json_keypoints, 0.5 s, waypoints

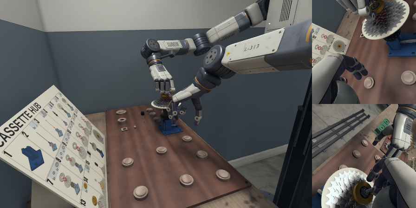R 541 14 997, 0 0 -100, -54 84 0, 29, tips 16 16 107, 16 78 107, 6 43 74, -10 40 66, -22 40 59. L 462 177 963, 0 0 -100, -91 42 0, 61, tips 15 -8 124, 24 -85 125, 6 -85 125, -10 -40 66, -21 -39 60. Base. Camera 488 693 1210, 13 -93 -34, -99 -13 -5
{"right": {"points": [541.5, 14.8, 1117.3, 554.6, -6.4, 997.3, 527.8, 35.0, 997.3], "thumb": [15.7, 16.1, 106.8], "index": [16.1, 77.7, 107.3], "middle": [6.4, 43.2, 74.1], "ring": [-9.8, 40.0, 66.0], "little": [-21.6, 39.5, 59.4]}, "left": {"points": [462.3, 176.9, 1083.2, 425.3, 194.6, 963.3, 499.0, 160.3, 963.0], "thumb": [15.1, -8.5, 124.4], "index": [23.5, -84.6, 125.4], "middle": [6.1, -85.1, 125.3], "ring": [-9.8, -40.5, 65.7], "little": [-21.1, -39.4, 59.8]}, "base": [0.0, 0.0, 0.000]}

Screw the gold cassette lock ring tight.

{"right": {"points": [540.5, 15.1, 1117.6, 560.8, -0.2, 997.7, 521.4, 29.9, 997.5], "thumb": [15.6, 16.1, 106.7], "index": [16.0, 77.6, 107.3], "middle": [6.4, 43.4, 73.7], "ring": [-9.8, 40.0, 66.1], "little": [-21.4, 39.5, 59.5]}, "left": {"points": [462.0, 177.3, 1083.2, 424.8, 194.9, 963.3, 498.9, 160.4, 963.1], "thumb": [15.2, -7.9, 124.4], "index": [23.5, -84.8, 125.4], "middle": [6.0, -84.9, 125.6], "ring": [-9.9, -40.5, 65.0], "little": [-20.8, -39.5, 60.0]}, "base": [0.0, -0.1, 0.000]}
